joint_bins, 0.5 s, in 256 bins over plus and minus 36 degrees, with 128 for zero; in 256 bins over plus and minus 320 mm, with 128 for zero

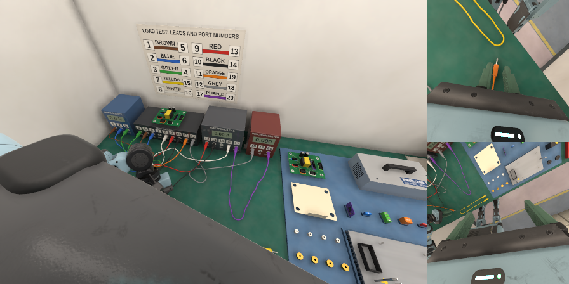R joints 130 43 -75 104 -61 115 -110, 377 -210 494, 0 0 -100, 0 -100 0, 110. L joints 2 53 -9 127 77 -96 -90, 220 280 56, -29 -40 -87, -80 59 0, 24. Torso joints 493. Base. Head 28 47. Camera 117 37 616, 60 31 -73, 46 -89 0

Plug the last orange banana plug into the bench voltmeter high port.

128 128 128 128 128 128 128 255 124 122 120 115 116 138 120 55 128 128 128 128 128 128
